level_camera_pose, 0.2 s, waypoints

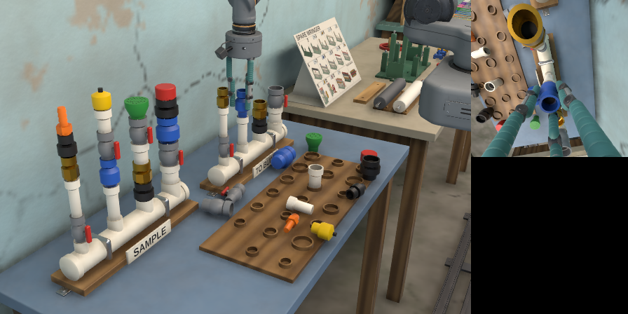R 22 520 1461, -1 100 1, -100 -1 1, 41. Base. Camera 1504, 0 43 90, 100 0 0
R505630615499600501400499501041 B500500500

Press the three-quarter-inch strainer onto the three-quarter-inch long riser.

R505633615499600501400499501032
